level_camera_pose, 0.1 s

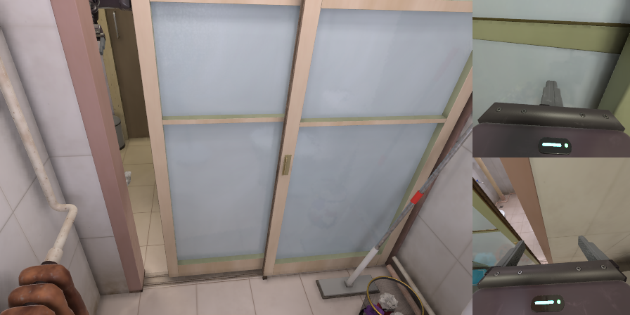R -593 360 1252, 11 57 -82, -99 0 -14, 109. L 527 214 1156, 36 0 -93, -93 0 -36, 0. Camera 1556, 2 56 83, 100 -4 0
R352590563511557418401500486109 L632553539536500407407500464000

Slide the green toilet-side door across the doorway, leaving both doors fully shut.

L627553536531500405405500469005
